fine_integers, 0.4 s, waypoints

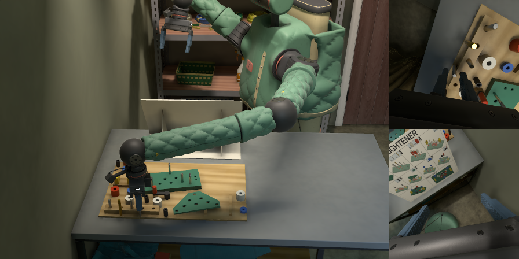R 550 -21 329, 33 27 -90, 64 -77 0, 110. L 950 554 62, 0 0 -100, -32 -95 0, 26. Base. Camera 1322 1781 1140, -36 -77 -53, -90 44 -2
54968,-2108,32891,-27517,-9999,-6283,11000,95015,55368,6220,-30974,5170,17,2560,0,0,0

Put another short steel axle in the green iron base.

54961,-2120,32895,-27512,-9994,-6282,11000,95045,55376,5214,-30978,5171,7,2560,-6,7,2
